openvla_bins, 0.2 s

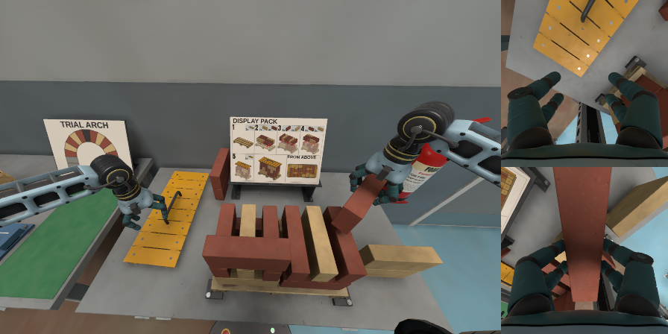R 336 69 479, 0 70 71, 68 52 -52, 43, tips 18 -30 130, 19 29 131, -19 29 131, -19 -30 131. L -335 167 560, 0 71 71, 88 -34 34, 66, tips 18 41 131, 19 -41 131, -19 -41 131, -19 41 131. Base. Camera 779, 0 -70 -71

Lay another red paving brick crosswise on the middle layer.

110 137 121 128 148 148 65 128 128 128 128 128 128 128 128 128 128 128 128 128 128 128 128 128 128 152 128 128 128 128 128 128 128 128 128 128 128 128 128 128 128
